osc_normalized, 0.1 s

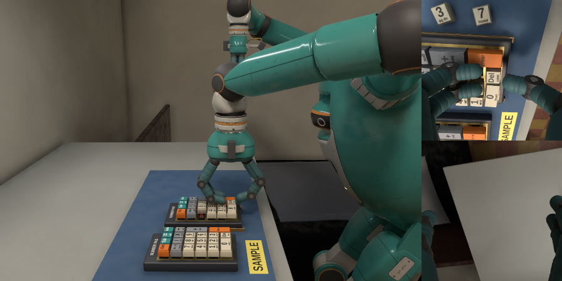R 392 -133 221, 0 0 -100, 0 100 0, 126, tips 0 -75 146, 12 74 147, -12 74 147. L 381 375 45, 0 1 -100, -100 -10 0, 20, tips 0 20 130, 12 -18 131, -12 -17 131. Camera 337 1071 349, 11 -96 -25, -99 -12 -1

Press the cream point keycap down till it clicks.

[0.000, 0.000, 0.000, 0.000, 0.000, 0.000, -1.00, 0.000, 0.000, 0.000, 0.000, 0.000, 0.000, 0.000, 0.000, 0.000, 0.000, 0.000, 0.000, 0.000, 0.000, 0.000, 0.67, 0.000, 0.000, 0.000, 0.000, 0.000, 0.000, 0.000, 0.000, 0.000]
